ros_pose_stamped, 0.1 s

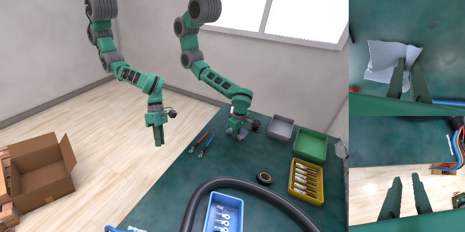R 446 59 884, 48 14 -86, 84 -34 41, 22. L 241 434 769, -7 10 -99, 64 -76 -12, 14. Base. Camera 1031 106 1439, -82 1 -57, -1 100 3
right_pose: {position: {x: 0.4455, y: 0.0590, z: 0.8835}, orientation: {x: 0.781, y: 0.567, z: 0.246, w: 0.086}}
right_gripper: {position: 0.0217}
left_pose: {position: {x: 0.2407, y: 0.4340, z: 0.7692}, orientation: {x: -0.937, y: -0.344, z: 0.017, w: 0.060}}
left_gripper: {position: 0.0137}
base: {forward: 0.0000, left: 0.0000, turn_left: 0.000}

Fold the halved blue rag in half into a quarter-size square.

right_pose: {position: {x: 0.4441, y: 0.0594, z: 0.8831}, orientation: {x: 0.782, y: 0.567, z: 0.246, w: 0.086}}
left_pose: {position: {x: 0.2339, y: 0.4356, z: 0.7612}, orientation: {x: -0.937, y: -0.344, z: 0.021, w: 0.062}}
left_gripper: {position: 0.0068}
base: {forward: -0.0002, left: 0.0002, turn_left: 0.001}
